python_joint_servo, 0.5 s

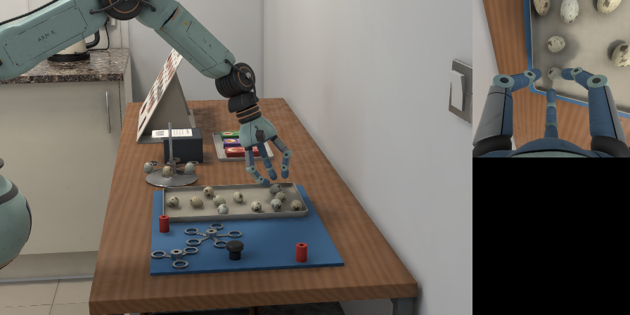R joints 10 52 75 -30 33 -108, 639 -188 58, 22 -33 -92, -48 78 -40, 37, tips 0 -27 147, 23 14 146, -23 13 146. Torso joints 290. Base. Camera -391 -1524 637, 54 79 -30, 82 -57 -1
arm.servo_j([0.170, 0.902, 1.317, -0.523, 0.582, -1.882])
arm.gripper.move(0.037)
arm.move_thumb(0.000, -0.027, 0.147)
arm.move_index(0.023, 0.014, 0.146)
arm.move_middle(-0.023, 0.013, 0.146)
torso.move(0.290)
base.move(0.000, 0.000, 0.000)

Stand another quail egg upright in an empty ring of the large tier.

arm.servo_j([0.184, 0.960, 1.269, -0.536, 0.566, -1.886])
arm.move_thumb(0.000, -0.027, 0.146)
arm.move_index(0.024, 0.014, 0.146)
